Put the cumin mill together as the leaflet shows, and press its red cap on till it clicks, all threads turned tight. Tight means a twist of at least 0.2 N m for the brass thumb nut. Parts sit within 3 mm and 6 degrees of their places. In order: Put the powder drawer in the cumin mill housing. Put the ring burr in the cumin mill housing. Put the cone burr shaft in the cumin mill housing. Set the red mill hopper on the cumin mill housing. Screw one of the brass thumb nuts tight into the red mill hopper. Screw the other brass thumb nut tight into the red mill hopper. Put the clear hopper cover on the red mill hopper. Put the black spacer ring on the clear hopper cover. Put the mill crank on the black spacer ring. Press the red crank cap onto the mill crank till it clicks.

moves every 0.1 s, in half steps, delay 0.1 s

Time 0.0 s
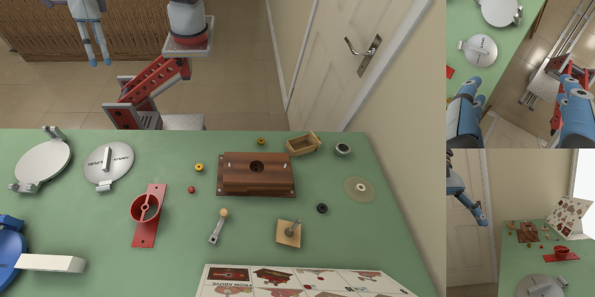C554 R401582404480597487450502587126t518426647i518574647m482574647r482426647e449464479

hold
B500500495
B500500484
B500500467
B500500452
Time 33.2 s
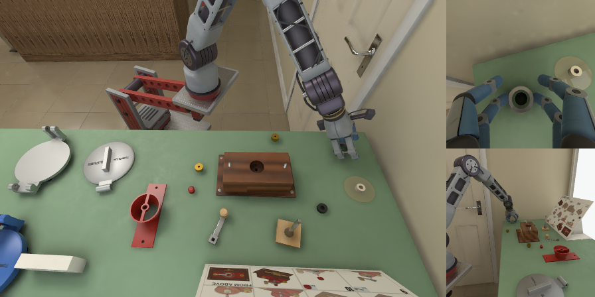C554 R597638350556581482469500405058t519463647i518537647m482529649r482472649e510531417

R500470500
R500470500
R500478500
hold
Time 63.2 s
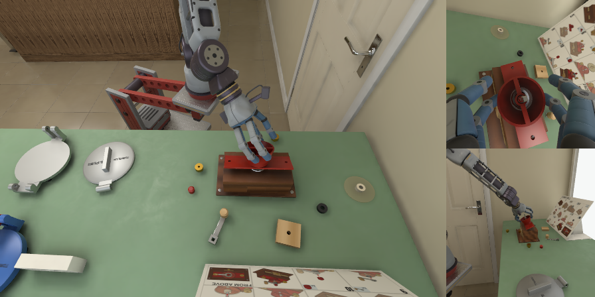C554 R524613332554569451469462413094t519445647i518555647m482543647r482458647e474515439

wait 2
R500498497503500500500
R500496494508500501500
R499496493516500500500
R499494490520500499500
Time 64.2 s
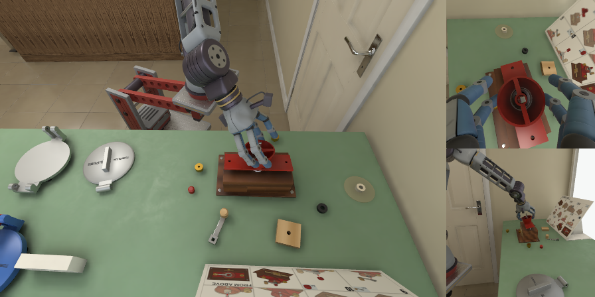C554 R524611328554578470469485406094t519445647i518555647m482543647r482458647e475517430

R500494484523500499500
R499496490518500500500
R499498493513500500500
R500498494507500499500
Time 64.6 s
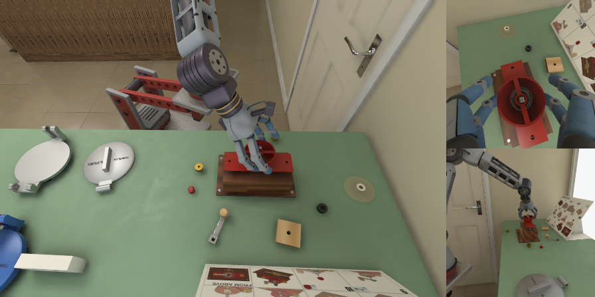C554 R524610326555582481469499405094t519445647i518555647m482543647r482458647e476520423

hold
hold
hold
R500506500501500502500
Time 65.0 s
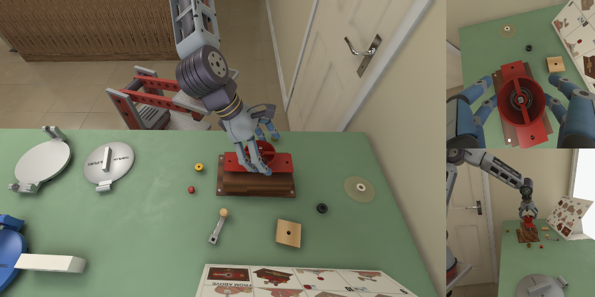C554 R524610326555582482469500405094t519445647i518555647m482543647r482458647e476520422

R500512500
R500514500
R500514500
R500516500
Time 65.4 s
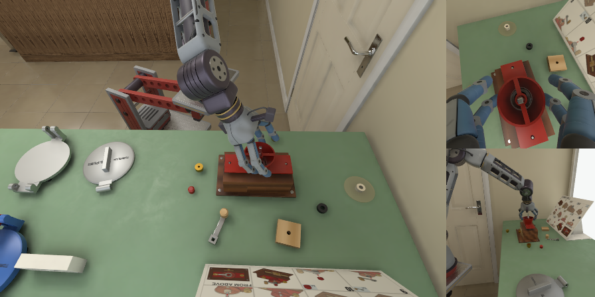C554 R524613326554582483469500405094t519445647i518555647m482543647r482458647e476521421

R500514500
R500508500
hold
hold
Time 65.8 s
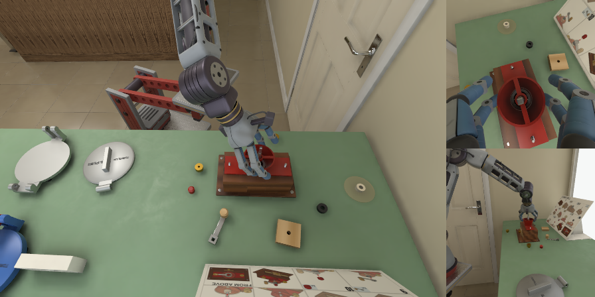C554 R524615326554582483469500405094t519445647i518555647m482543647r482458647e476521420

hold
R500500500m500492499r500508499
Rm500499500r500500501
Rt500499500i500501500m500501500r500499500
hold
Rt500498500i500502500m500501500r500500499
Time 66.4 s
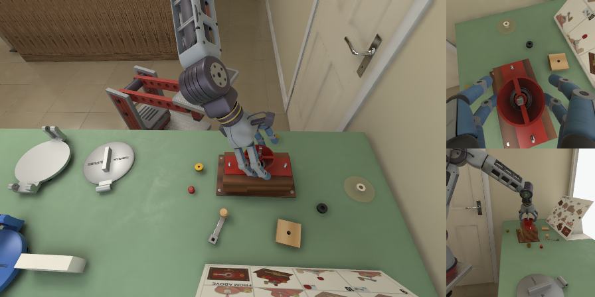C554 R524615326554582483469500405095t519445647i518555647m482544647r482456647e476521420

Rt500498500i500502500m500501500
Rt500495500i500505500m500505500r500495500
Rt500494500i500508500m500513500r500486500
Rt500493500i500510500m500516500r500482500
Rt500492500i500511500m500516500r500484500
